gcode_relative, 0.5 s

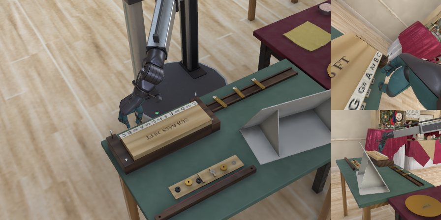R 609 -557 83, 0 0 -100, -11 -99 0, 25, tips 15 27 122, 24 68 123, 6 68 123, -9 31 78, -18 32 70. Base. Camera 1743 -938 1334, -64 30 -71, 48 87 -7

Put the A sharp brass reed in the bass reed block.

G91 G1 X-7.2 Y0.8 Z27.7 A0.0 B0.0 C0.0 S26.0
